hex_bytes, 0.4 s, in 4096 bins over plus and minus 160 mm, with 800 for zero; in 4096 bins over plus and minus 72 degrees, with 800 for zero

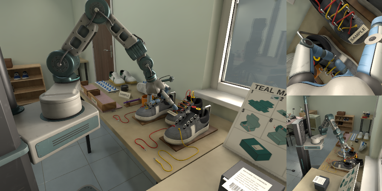R 106 358 853, 38 89 25, -77 45 -46, 13, tips 0 -16 128, 124 0 138, 0 16 127, -124 0 138. Base. Camera 456, 0 35 94, 100 0 0

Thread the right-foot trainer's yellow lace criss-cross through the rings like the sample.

7FD8018297FA7FF7FCE94800800800800800800800800800800800800800800800
